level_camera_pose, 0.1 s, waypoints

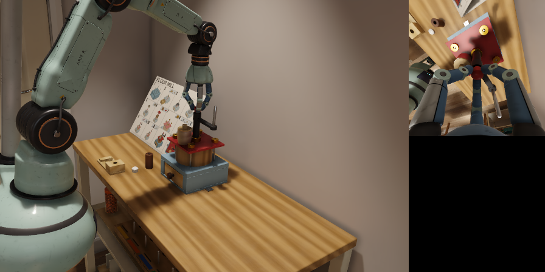R -5 364 1214, -1 100 1, 92 1 -39, 18, tips 0 -16 146, 15 8 146, -15 9 146. Base. Camera 641, 2 36 93, 100 -5 0
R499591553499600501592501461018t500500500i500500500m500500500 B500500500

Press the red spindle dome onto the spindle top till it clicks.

R499592553499600501592501461002t500522487i473484480m527485481 B501499500
